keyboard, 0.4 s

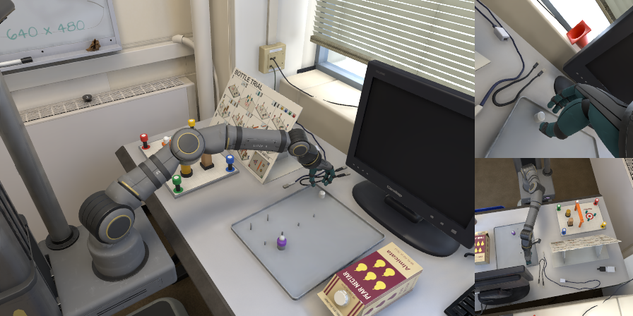R 262 740 858, -1 100 -1, 95 1 30, 28, tips 13 19 104, 20 59 105, 5 59 105. Base. Camera 1541, -1 60 80, 100 1 0

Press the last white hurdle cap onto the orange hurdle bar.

> d9 f13 s1 e2
